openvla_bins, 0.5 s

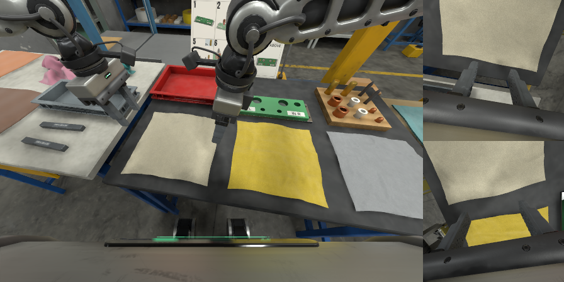R 21 -41 358, -14 55 83, 18 -81 56, 80. L -222 -74 380, 14 59 80, -17 81 -57, 50. Base. Head 0 55. Camera 1204, 0 -58 -82

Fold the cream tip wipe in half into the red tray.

113 156 173 127 127 126 116 131 161 169 128 127 127 116 128 128 128 128 128
